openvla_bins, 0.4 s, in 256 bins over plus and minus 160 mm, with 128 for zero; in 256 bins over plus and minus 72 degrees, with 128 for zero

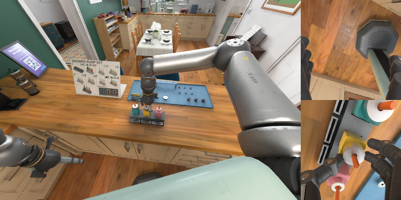R -19 49 664, -4 60 80, -36 -75 55, 28, tips 0 -18 142, 23 35 146, 0 28 147, -23 43 148. L -405 305 465, 0 66 75, 98 -16 15, 126, tips 0 76 145, 23 -74 147, 0 -74 147, -23 -74 147. Base. Camera 1589, 0 -67 -75

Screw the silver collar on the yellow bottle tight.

128 128 128 128 128 128 54 128 122 129 128 129 128 128 143 131 128 128 129 128 128 128 128 128 128 255 128 128 128 128 128 128 128 128 128 128 128 128 128 128 128
